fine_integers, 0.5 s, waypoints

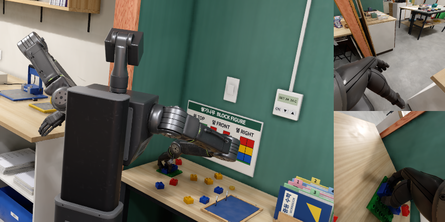R 532 -89 24, 35 -12 -93, 33 94 1, 26, tips 12 19 104, 20 57 105, 5 58 104, -8 35 48, -18 34 43. L 288 415 197, 42 40 -82, 85 -48 21, 81, tips 13 10 103, 18 -89 104, 3 -89 105, -11 -90 102, -24 -88 86. Base. Camera -1241 -542 790, 93 26 -25, 29 -95 12
53235,-8902,2434,4606,27236,-789,2559,1173,1914,10427,1963,5712,10480,487,5755,10433,-816,3451,4772,-1812,3438,4333,28793,41515,19669,-24434,-15356,-9038,8060,1264,1031,10331,1775,-8900,10427,335,-8948,10526,-1056,-9013,10209,-2364,-8789,8573,0,0,0

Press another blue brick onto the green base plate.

53300,-8944,2385,4594,27304,-838,1288,1118,1840,10428,1956,5694,10467,472,5792,10466,-822,3462,4748,-1750,3350,4394,28905,41468,19655,-24432,-15353,-9033,8060,1263,1029,10332,1776,-8898,10428,335,-8947,10526,-1057,-9014,10208,-2364,-8788,8574,-8,12,3
